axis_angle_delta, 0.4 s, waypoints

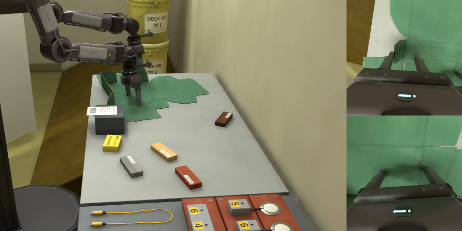R 497 -108 16, 11 0 -99, 0 -100 0, 110. L 619 89 83, 18 -7 -98, -11 -99 5, 57. Base. Camera -219 -1753 776, 44 79 -43, 88 -48 3

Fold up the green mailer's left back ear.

right position: -0.7 0.0 -1.6; rotation: -0.05 0.71 0.70 1.4; gripper: 11.0
left position: -1.1 -7.4 -2.3; rotation: -0.51 -0.85 -0.16 3.5; gripper: 5.5
base: 0.0 0.0 -0.2
